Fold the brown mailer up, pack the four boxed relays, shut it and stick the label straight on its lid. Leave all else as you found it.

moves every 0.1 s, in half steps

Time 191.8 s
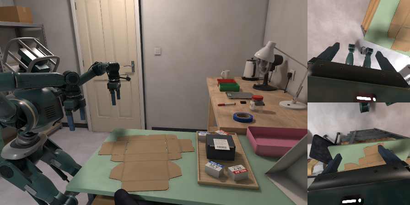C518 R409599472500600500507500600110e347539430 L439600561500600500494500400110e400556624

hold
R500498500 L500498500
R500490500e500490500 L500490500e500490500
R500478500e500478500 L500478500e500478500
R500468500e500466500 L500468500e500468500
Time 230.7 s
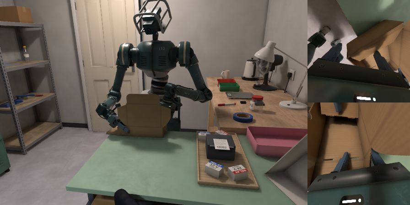C518 R462635529578552466484464408061e424607622 L511631542476596489420474446096e583602588

L510500479496564498500
L500500478496562498486
L493498476497560499500
L490498475497560499483
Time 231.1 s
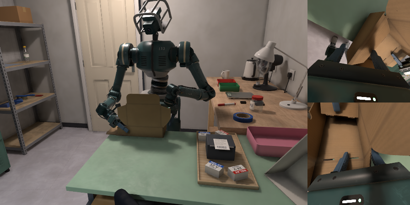C518 R463635529578552466484464408061e424607622 L510631538473596499404473488073e586596580

L491498472496560498500
L491498477496548498488
L491498487497524499500
L492500496500506500492
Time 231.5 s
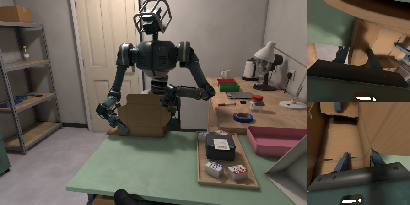C518 R463635529578552466484464408061e424607622 L508630534474596504405474516053e583592573

L489500498
L493508497498498494495
L496522498496498483500
L498536497496500473495
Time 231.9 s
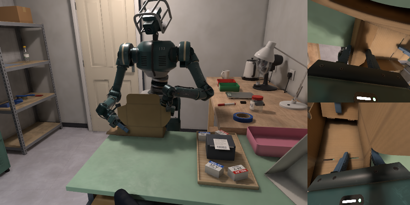C518 R463635529578552466484464408061e424607622 L508632534483598502403482516042e581592572

L499546498496500466500
L500544500496498469495
L501528502496498483500
L503516501499500496463
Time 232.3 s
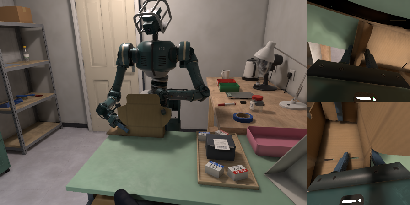C518 R463635529578552466484464408061e424607622 L509637533501600499401501516034e574592569

L510506500501500502500
L510502500
L507500500
L503500501
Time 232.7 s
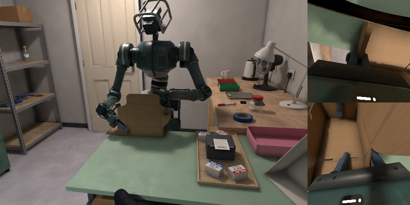C518 R462635529578552466484464408061e424607622 L512637533500600500401500516009e577592570

hold
L497500499
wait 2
L504500499
L511500498
L514502495
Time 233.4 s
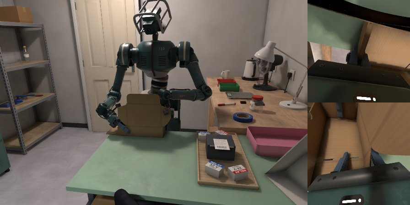C518 R463635529578552466484465408061e424607622 L513637533500600500401500517009e577592570

L515504494500498500510
L512508496500498500506
L508514497
L499514498
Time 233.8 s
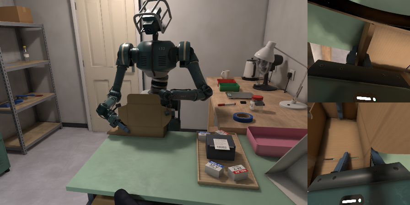C518 R463635529578552466484464408061e424607622 L514638533500600500401500516015e578592570

L494508499497502499518
L497488492475520495500
L501472484450542488530
L505470482443560481500
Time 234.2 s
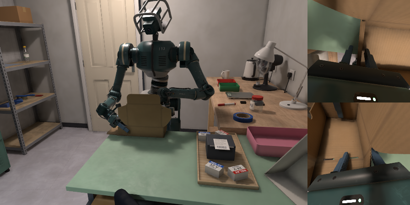C518 R463635529578552466484465408061e424607622 L514635531503597476407512535040e581591570

L500476483446572474526e534472486
L498478482450574469500
L493478483455574466515
L487478485466574461500
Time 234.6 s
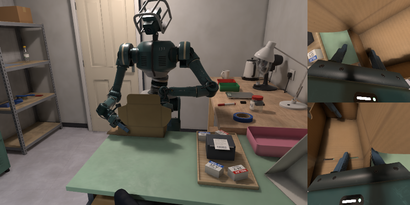C518 R463635529578552466484465408061e424608622 L513630528500581442445549568068e587585567

L482480488475572454496
L480486492486570449500
L482496498495562450500
L492510498499538467500
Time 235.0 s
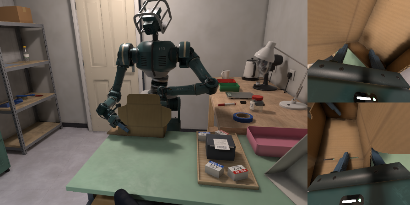C518 R463635529578552466484465408061e424608622 L509628527498576435501565576064e585579561

L501520497501514487500
L503528498e500500500
L504536499
L502540499
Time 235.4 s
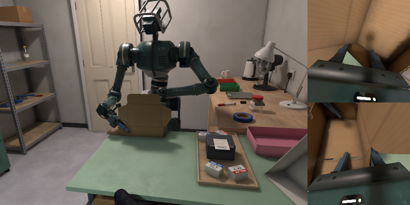C518 R463635529578552466484464408061e424607622 L509630526497573432505568573066e584578561

R497516502501498504509 L498542501
R496510501502500503500 L498542501
R496502501505500504517
R496498498505500504500
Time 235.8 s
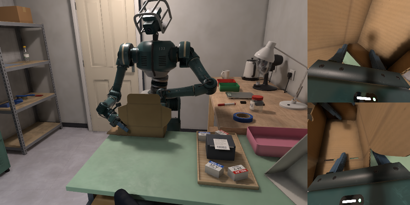C518 R463634529578553466483466407078e424607622 L509630526498572430504570572067e583579561

R491494501507498503500
R456488503
R420486507500500500496
R401488512
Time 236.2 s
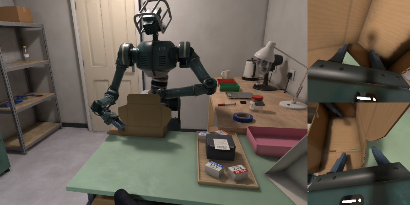C518 R452631531577554468484467407074e419606622 L509630526498572430504570572066e583579561

R408488510498498501460
R442494496484486509460
R475502481468472517460
R493506476460464520460
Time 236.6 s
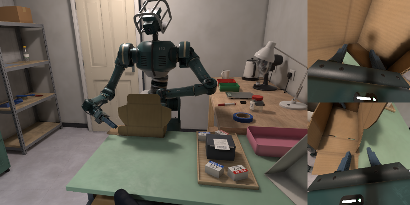C518 R441630531577556470500452412043e412603621 L509630526498572430504570572066e583579561

R496504473460462520460
R493504473460464520461
R493506473459464521500
R493506473459464521500
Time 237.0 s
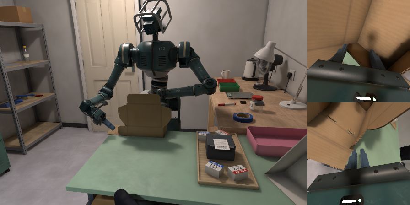C518 R440630526577558473530430435007e411599615 L509630526498572430504570572066e583579561

R493506473459464521500
R495506475459464521500
R500508476459464521500
R529514475459464521500
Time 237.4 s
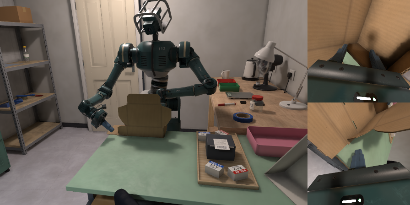C518 R440631521574562475555422470000e410596609 L509630526498572430504570572066e583579561

R556522479463466521500
R544518487477478513500
hold
hold
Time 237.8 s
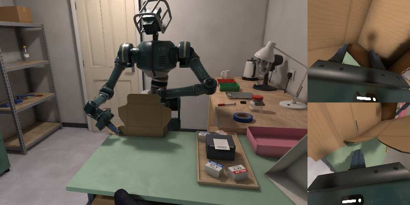C518 R447633519573564476564424489000e413597607 L509630526498572431504570572066e583579561

hold
R499504496
L501538502514502500503
R505504497 L499530503
R506506501498500501500 L501522502
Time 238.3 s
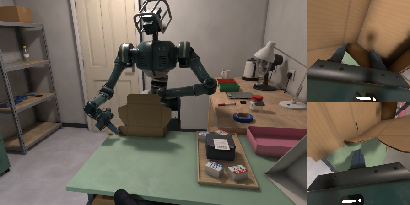C518 R448633519573564476563424489000e413597607 L509630527498573432504568573071e583579561

R503506525495506511500 L501520502
R496504551489516522500
R500504553481522532500
R507504539477526540500
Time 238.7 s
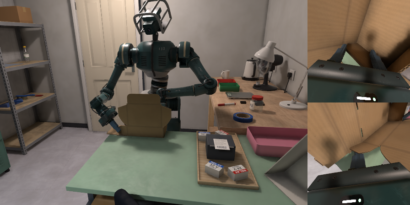C518 R448634528559572463573433488000e411602622 L509630527498573432505568573071e584579561

R515502529478522546500
R522502529484514550500
R541504528493506546500
R559504525502502538500
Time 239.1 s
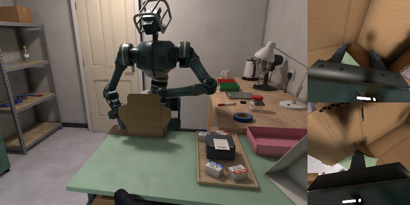C518 R453634534527581448590460485000e413606632 L509630527498574432505568573071e584579561

R567504510507500527500 L499520503
R570502488505500518500
R564502466
R548502457504498502500
